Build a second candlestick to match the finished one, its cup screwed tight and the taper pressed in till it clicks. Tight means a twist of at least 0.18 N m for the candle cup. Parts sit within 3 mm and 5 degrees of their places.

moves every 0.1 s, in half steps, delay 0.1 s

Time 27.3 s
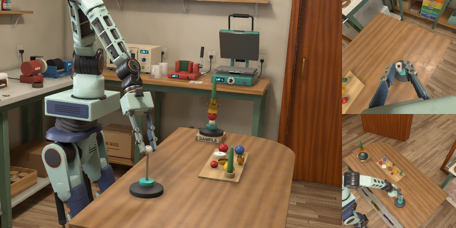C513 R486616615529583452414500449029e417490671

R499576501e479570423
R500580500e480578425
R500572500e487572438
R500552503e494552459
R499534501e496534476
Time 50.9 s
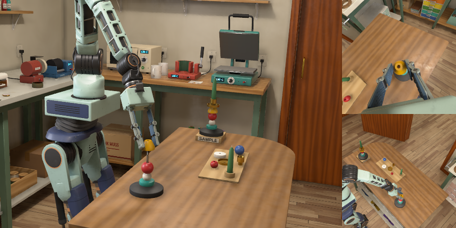C513 R486610614529583453414500448041e424483682

hold
hold
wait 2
R501504501
R501506501
R500508500
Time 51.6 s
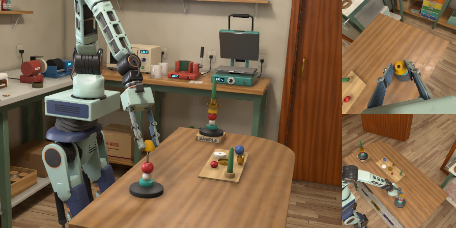C513 R486610614529583453414500448041e423484681

R499508499
R500508500
R500508500
R500510500
hold
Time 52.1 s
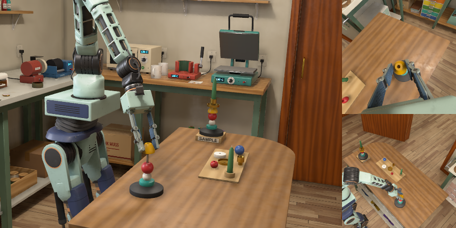C513 R486613614529583453414500448041e422485678

hold
hold
R500510500
R500522500
R500532500
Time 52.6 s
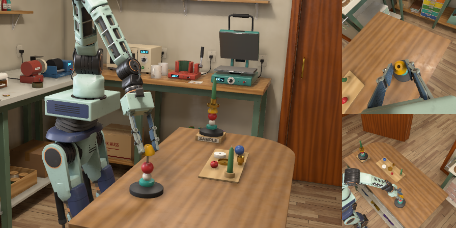C513 R486615614528583453414500449041e422487675

R501538501
R500532500
R500518500
R501508501
hold
